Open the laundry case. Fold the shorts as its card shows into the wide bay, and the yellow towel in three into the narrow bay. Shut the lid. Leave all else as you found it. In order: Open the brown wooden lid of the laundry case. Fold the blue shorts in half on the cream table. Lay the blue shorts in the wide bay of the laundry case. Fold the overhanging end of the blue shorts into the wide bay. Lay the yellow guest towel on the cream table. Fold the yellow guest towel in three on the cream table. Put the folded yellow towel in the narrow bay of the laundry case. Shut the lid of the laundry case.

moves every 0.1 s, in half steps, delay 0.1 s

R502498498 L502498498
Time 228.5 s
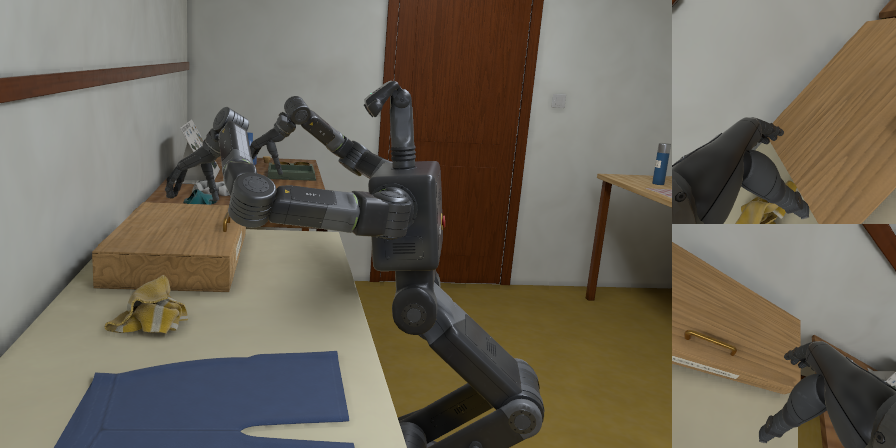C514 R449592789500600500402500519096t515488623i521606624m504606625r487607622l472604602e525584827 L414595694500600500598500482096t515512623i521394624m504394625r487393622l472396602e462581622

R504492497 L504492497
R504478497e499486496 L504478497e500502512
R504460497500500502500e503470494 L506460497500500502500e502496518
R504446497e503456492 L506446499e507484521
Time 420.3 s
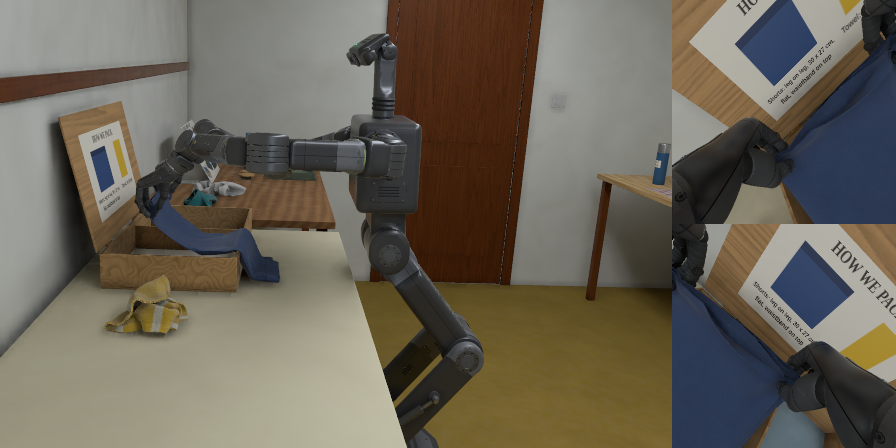C514 R381610752492600498404492473000t515547621i521559626m503556625r487550622l472552609e458590815 L385610696493600501599508487000t518457623i522442627m504447625r487451622l473448609e468557636

R489528495500498498500 L489528495500502498500
R487528496 L489530495
R488530498502498498500 L488528498500502498500
R488528498502498498500 L488528500e492510515
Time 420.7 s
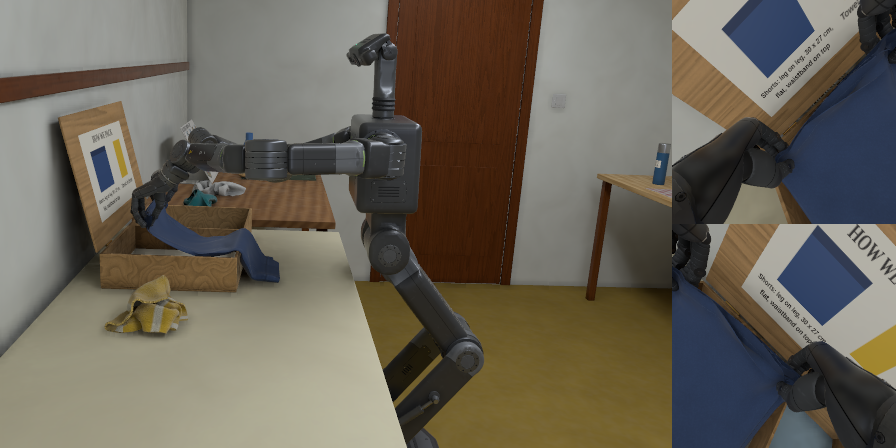C514 R378617751494600498404493472000t515547621i521559626m503556625r487550622l472552609e458592812 L382617695494600501599506486000t518457623i522442627m504447625r487451622l473448609e467561638

R488528500502498498500 L486526500498502498500
R486528500502498498500 L486526498497502496500
R486530500501498496500 L488530500499502496500
R488528500 L488528500
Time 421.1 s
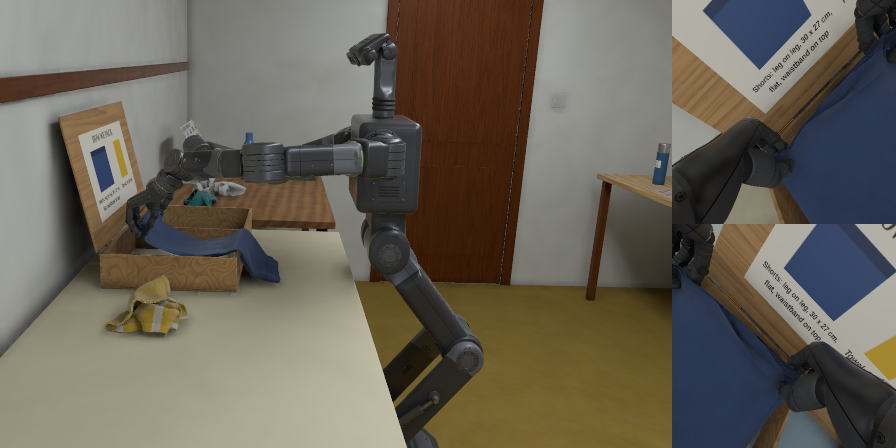C514 R375623751496600499404496471000t515547621i521559626m503556625r487550622l472552609e458593809 L379623695496600500599504485000t518457623i522442627m504447625r487451622l473448609e465563642

R488528500500498498500 L488528498500502498500
R488528500500498498500 L486528500499502496500
R486528500501498496500 L488530500499502496500
R486528500 L488528500
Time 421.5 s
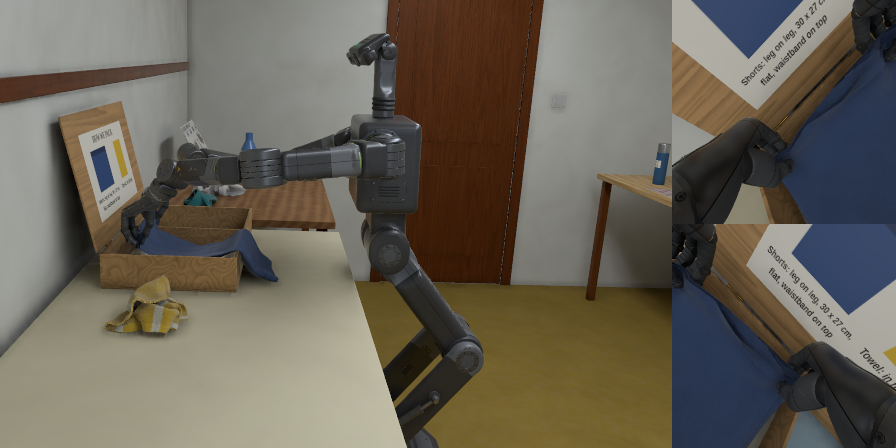C514 R372630751499600499405498469000t515547621i521559626m503556625r487550622l472552609e457593806 L376630695499600500599501484000t518457623i522442627m504447625r487451622l473448609e464568646

R490528499502500498500 L490528499500500498500
R492530499501500496500 L490528499499500496500
R494530499501500496500 L492530501497500496500
R492528499501500496500 L492530499497500496500
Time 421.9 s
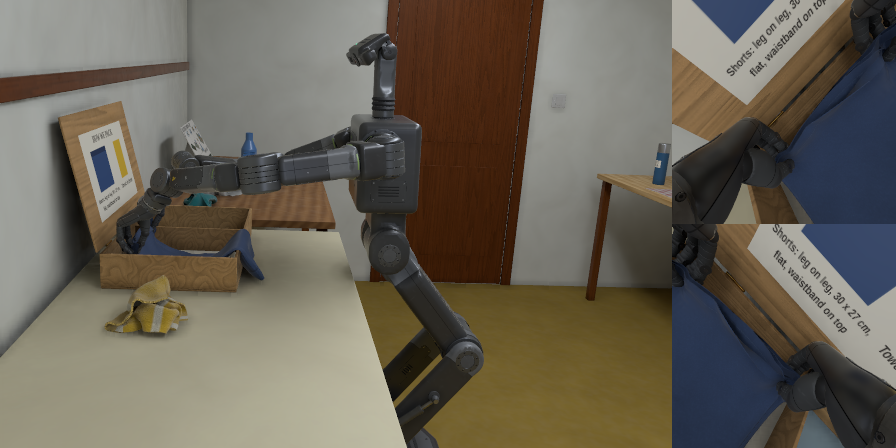C514 R369637750502600501405502469000t515547621i521559626m503556625r487550622l472552609e457594801 L373637694502600500599498483000t518457623i522442627m504447625r487451622l473448609e462572650

R492532501501500496500 L494530501499500496500
R494528499 L494528499499500496500
R498516500502500498500 L498518500
hold
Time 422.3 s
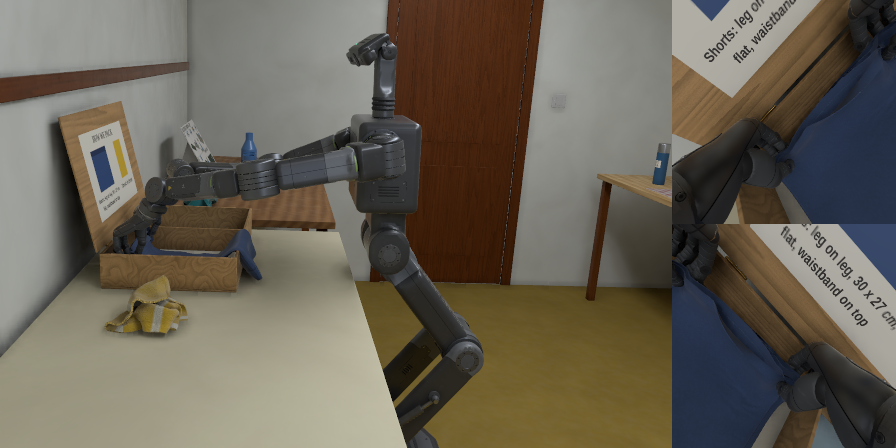C514 R367643750504600501405505469000t515547621i521559626m503556625r487550622l472552609e456594797 L371643694505600499598495483000t518457623i522442627m504447625r487451622l473448609e461575655

R502496500500500500500
L502496500500500500500
hold
hold
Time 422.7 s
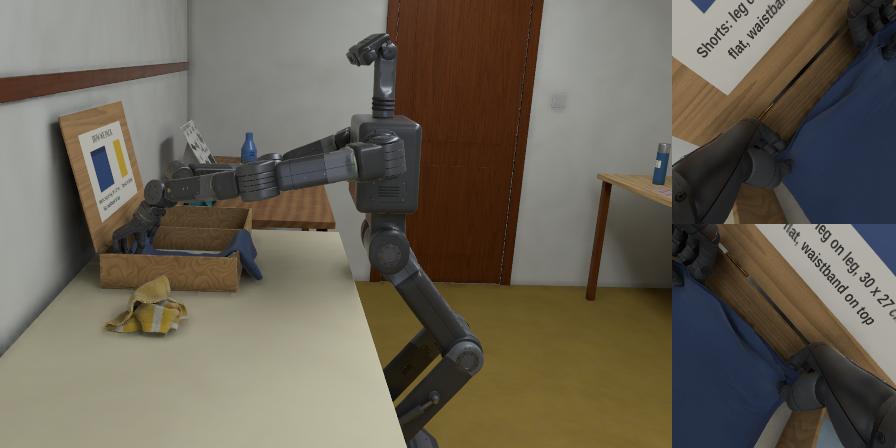C514 R367643750505600502405505469000t515547621i521559626m503556625r487550622l472552609e456594797 L371643694505600499598495483000t518457623i522442627m504447625r487451622l473448609e461575655

hold
hold
hold
hold
